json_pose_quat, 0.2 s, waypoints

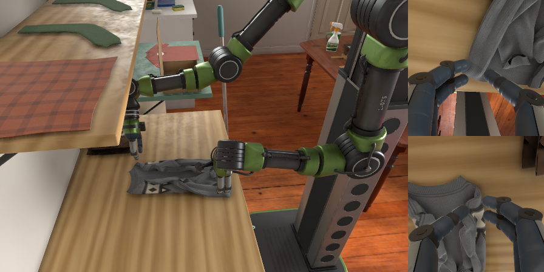R 669 -71 71, 1 1 -100, 0 -100 -1, 18, tips 0 -18 145, 12 17 147, -12 17 147. L 383 108 63, 0 -13 -99, 8 -99 13, 20, tips 0 20 145, 12 -18 147, -12 -18 147. Base. Camera 503 767 784, -8 -78 -61, -99 11 -1
{"right": {"position": [0.669, -0.071, 0.071], "rotation": [0.003, -1.000, 0.002, -0.003], "gripper": 0.018, "thumb": [0.000, -0.018, 0.145], "index": [0.012, 0.017, 0.147], "middle": [-0.012, 0.017, 0.147]}, "left": {"position": [0.383, 0.108, 0.063], "rotation": [0.066, 0.997, 0.038, -0.003], "gripper": 0.020, "thumb": [0.000, 0.020, 0.145], "index": [0.012, -0.018, 0.147], "middle": [-0.012, -0.018, 0.147]}, "base": [0.000, 0.000, 0.000]}

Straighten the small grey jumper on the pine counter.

{"right": {"thumb": [0.000, -0.018, 0.146]}, "left": {"position": [0.378, 0.109, 0.060], "rotation": [0.069, 0.997, 0.041, -0.004], "gripper": 0.021, "thumb": [0.000, 0.020, 0.146], "index": [0.012, -0.019, 0.147]}}
